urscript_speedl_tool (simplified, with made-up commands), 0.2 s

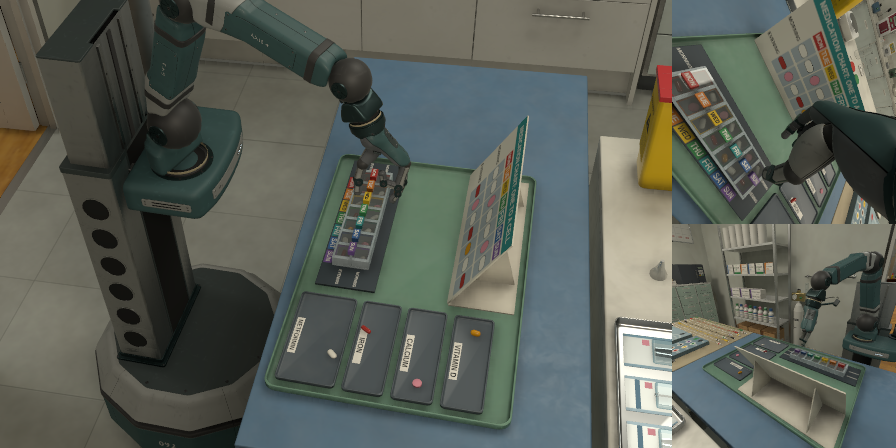R 38 1137 1232, -31 92 -24, 95 31 -3, 34, tips 15 13 125, 15 80 126, 6 44 74. Base. Camera 1275, -2 70 71, 100 3 0

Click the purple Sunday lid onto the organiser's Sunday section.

speedl(in_tool([0.006, 0.002, -0.004, 0.01, 0.01, -0.02]), a=5)
rq_move(164)
set_thumb([0.000, 0.000, 0.000])
set_index([0.000, 0.000, 0.000])
set_middle([0.000, 0.000, 0.000])
set_base([0.000, 0.000, 0.00])
